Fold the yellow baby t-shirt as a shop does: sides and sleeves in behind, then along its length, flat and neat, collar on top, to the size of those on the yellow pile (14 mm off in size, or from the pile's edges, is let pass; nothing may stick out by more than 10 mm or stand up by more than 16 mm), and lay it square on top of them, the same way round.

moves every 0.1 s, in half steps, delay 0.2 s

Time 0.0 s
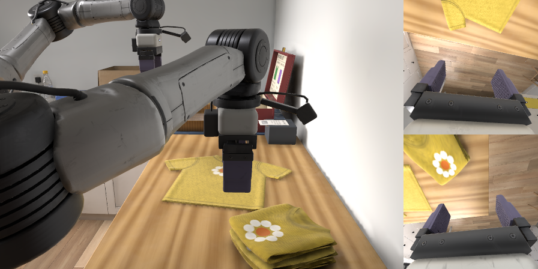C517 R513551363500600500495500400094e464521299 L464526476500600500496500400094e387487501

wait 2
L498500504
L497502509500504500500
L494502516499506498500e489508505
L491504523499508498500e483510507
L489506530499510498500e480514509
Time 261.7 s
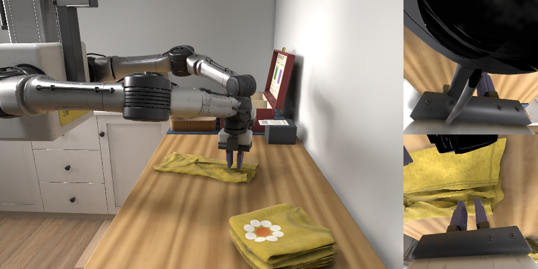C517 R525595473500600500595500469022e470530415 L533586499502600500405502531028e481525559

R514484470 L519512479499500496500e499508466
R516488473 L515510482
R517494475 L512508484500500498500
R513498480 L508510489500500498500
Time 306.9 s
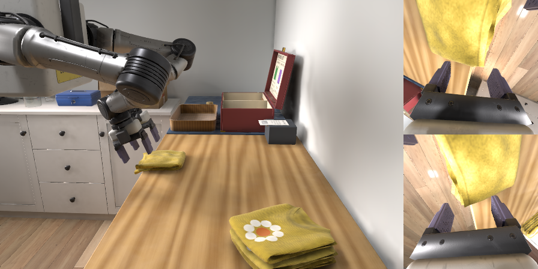C517 R446593488542591497590458493077e468522425 L448594519542591497410542507075e479520576

R482522499498500472500 L482522503500500472496
R484526498498500472500 L484526502498500472500
R488526500498500474497e491542544 L486528504498500474500e486548460
R492524501497500478500 L490524503499500478500
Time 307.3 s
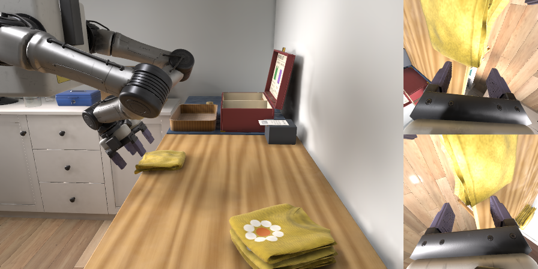C517 R442598488560580496580440494073e467532434 L445598519560580495420560506071e477531568

R494520501497500482500 L496520501499500482500
R496514499498500488500 L498514498498500488500
R498508498501500494500 L498510500499500494500
R500504500
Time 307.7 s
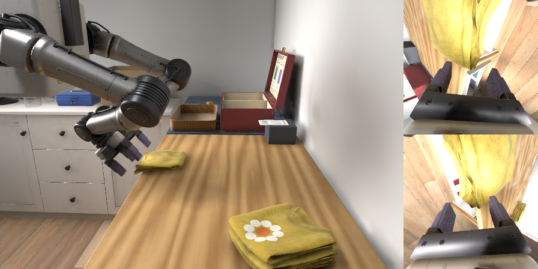C517 R441602488570571495571430495070e465538440 L443602520570571495429570505071e475537563

hold
hold
hold
R502500500500500498500
R502502498500500498504 L502502500500500498503
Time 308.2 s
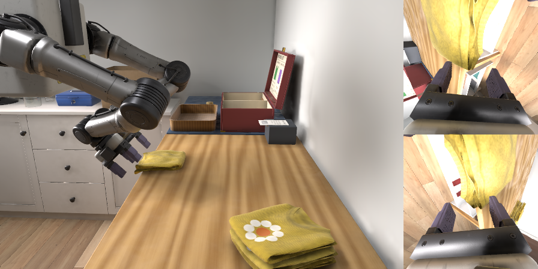C517 R441603488570571495571429495070e465539440 L443603520570571494429571505071e474538562

R504504497500500498500 L504504497501500496500
R506506497499500496508 L506506497501500496507
R507508495499500494500 L508508497499500494500
R509510495499500494512 L510510498499500494506e494514511
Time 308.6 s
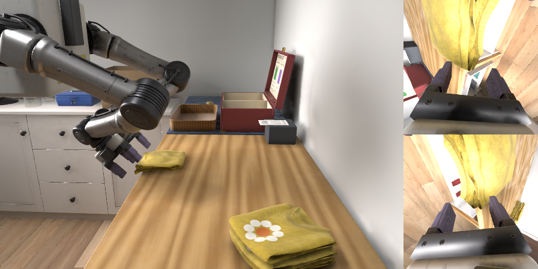C517 R441603488572570495570428495070e465539440 L443603520572570495431572505073e474539562

R509510495499500494500 L512510496499500494500e490518514
R512508496499500492505 L512508496499500492505e492516513
R514508496499500492500 L514506496499500492500e494514511
R514506496499500492503e495510491 L514506498501500492503e494514513
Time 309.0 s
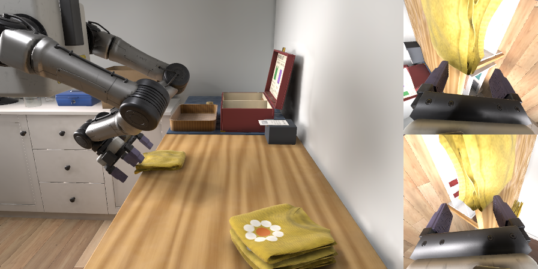C517 R443605487575566495566425495088e464540440 L446605519575566494434575505088e473542564

R514504496501500492500e493512483 L516506500501500492500e494512515
R514504496e493510481 L516504498499500494500e495508517
R516502498499500496500e495506481 L516502498499500496500e497504519
R518500499e495506481 L516502500e497504521
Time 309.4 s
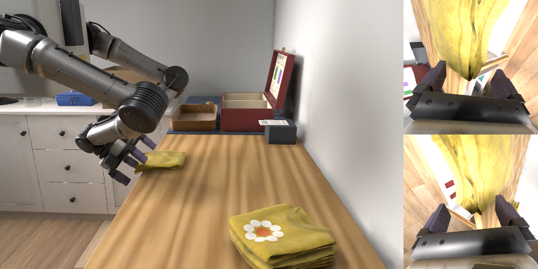C517 R446606486578562495562421495092e463541438 L449606518578562494438579505092e471544567

R516500500500500498500e495504481 L516502500500500498500e497504521
R516502498e495506481 L516500500e495502521
R516502500500500498500e493504481 L516500498500500498500e497502519
R516502500e493506481 L516502498e495504519
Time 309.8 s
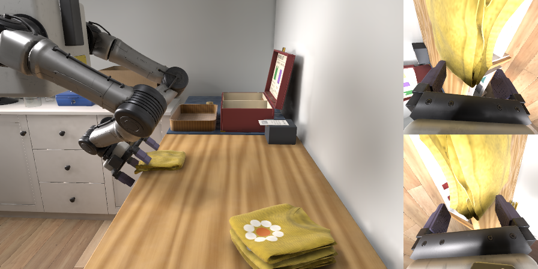C517 R450606485579561494560420496092e462542434 L452607518579560494440580505092e471545571

R516500500500500498500e493506481 L516502500500500498500e495504519
R514500498502500498497e493506483 L514500500499500496497e495506519
R508494499501500496500e494508485 L506494499e494508515
R498490500e492510487 L498490500500500498500e492510515
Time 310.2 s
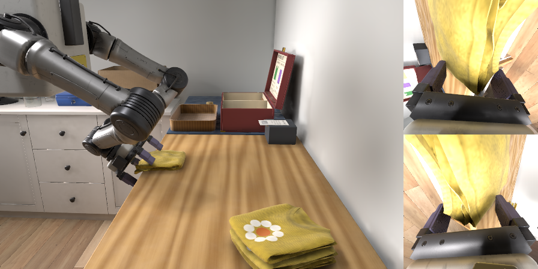C517 R453607485580560494559420496092e461543430 L456607518580559494441580505092e470546575

R492488501500500498500e490512489 L492486501500500498500e492510513
R492486501500500498500e490512489 L492486501500500498494e492512513
R492486499500500498494e490514489 L492486501499500496500e492512511
R492486499499500496486e491514491 L492488501499500496493e490514512
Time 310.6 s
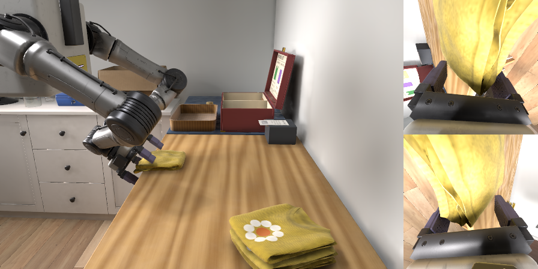C517 R453605485581558494558419495089e459546427 L455605518581558494442581504084e468548578

R490488502499500496500e489514494 L490488500499500496500e489514510
R488490504499500496491e482522489 L490488500499500496490e489514508
R487488508501498496500e449556459 L490486502499500494500e489514508
R490486502501500494492e415580432 L490488502499500494491e485518510
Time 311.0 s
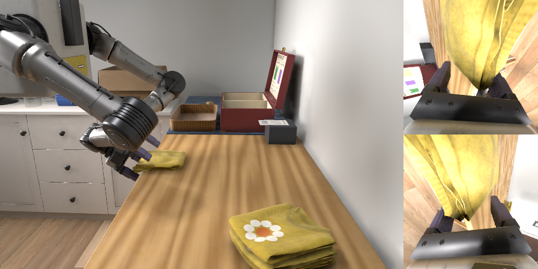C517 R451602486582556494556417496070e457549425 L453602518583556494444583504071e466551580

R493488493499502492500e427564446 L491490497499500492500e471532525
R497490494498500490497e460532476 L496490499499500492497e459542539
R502492502e482516491 L501492504501500494500e465534534
R502496502499500494500e487510494 L503496504501500496500e479518519
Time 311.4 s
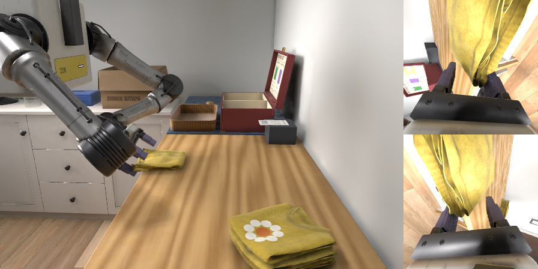C517 R449599485585553493553415496055e444561415 L451600518585552494448585503055e460557584

Re491506497 Le491508507
L500500498
hold
hold
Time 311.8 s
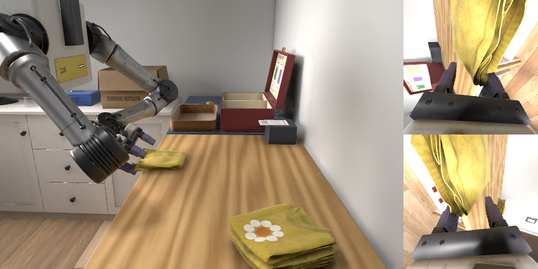C517 R449599485586550493550413497055e442563415 L452599518586550494450586504055e457559587

hold
hold
Re493504495 Le495504505
R500498500500500500497 L498498500e489508510
R498496500e486510490 L496498501500500498500e486512512
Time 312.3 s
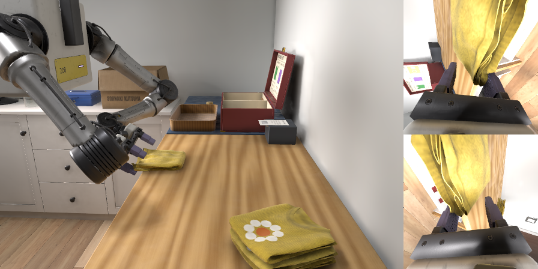C517 R449599486587550493550413497055e441563415 L452599518586550494450587504055e457560587

R500494500e482512491 L496496501500500498495e485512510
R500494500502500498496e482512491 L496494501500500498500e487512510
R500492500501500496495e487508494 L496490501500500498492e487510508
R500490500499500496500e487510494 L498488500499500496500e487510508
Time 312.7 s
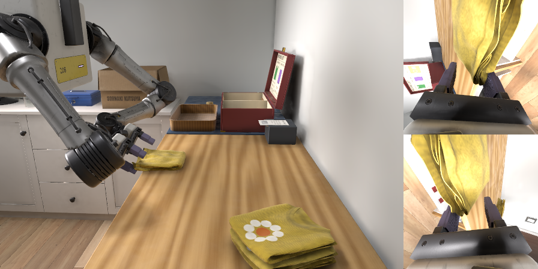C517 R449598486586550493550413496051e438565413 L451598518587549494451587504055e454562589

R500490500e487508494 L500490500499500496491e489508508
R504492499500500498500e487508494 L504492499e489508510
R508496499500500498497e489506492 L508496499500500498500e489506510
R510498500500500498500e487506492 L510498498e490506512
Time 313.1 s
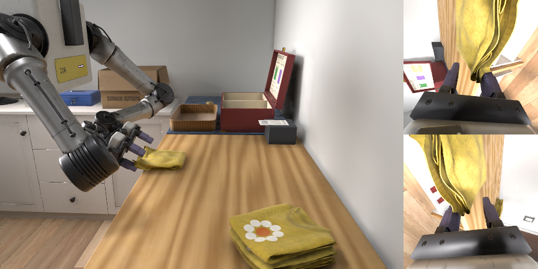C517 R449596486588548493548412496047e435567412 L451596518588548494453588504045e452564591

R510500500e487506492 L510500498e490506512
R510500500e487506492 L510502498e487508510
R510502500e487508494 L510502497e487508510
R508502501e485508494 L508502497e487508510
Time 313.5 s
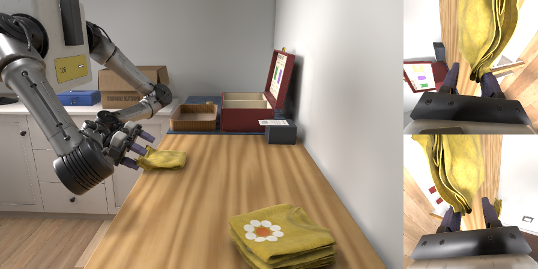C517 R451595486588547493547412496044e433568410 L453596518588547494453588503045e449565593

R506502501e485508494 Le487508510
R504502499e485508494 L502502500e485508510
R502502500e485508494 Le485508508
Re490506498
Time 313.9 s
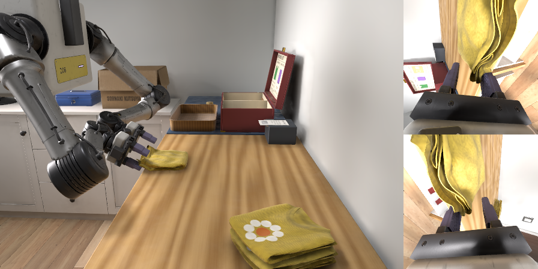C517 R453596486588547493547412497044e430570409 L454596518588547494453588503045e447567595

hold
hold
hold
hold
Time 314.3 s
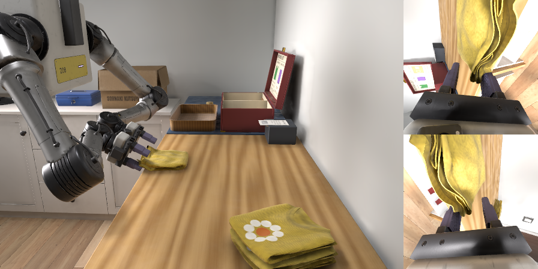C517 R453596486588547493547412497044e428570409 L454596518588547494453588503045e445568595

L500500500500500500491
hold
hold
hold
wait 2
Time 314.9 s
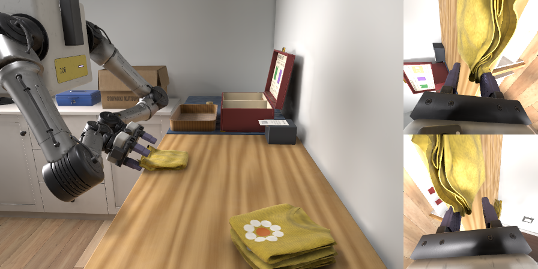C517 R453596486588547493547412497044e428570409 L454596518588547494453588503036e445568595

L500500500500500500492
L500502500e491506505
L498506500500500500492e483510509
L496508501e479512509
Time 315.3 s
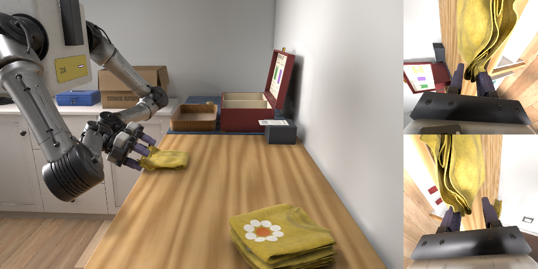C517 R453596486588547493547412497044e428570409 L454596517588547494453588503028e445568596

L494508501500500500490e481512507
L494508501500500500490e479514507
L496508501500500500494e479514507
L496510501500500500495e479512507
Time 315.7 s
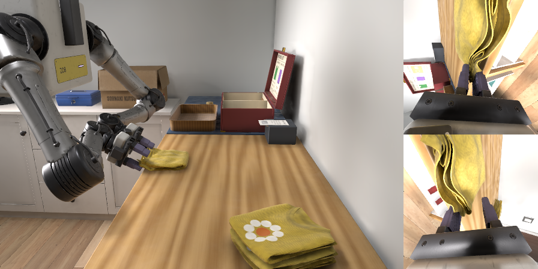C517 R453596486588547493547412497044e428570409 L453598518588547494453588503010e441571597

L496508501e479510507
L496508501e479510507
L496506501e481510507
Le483510507
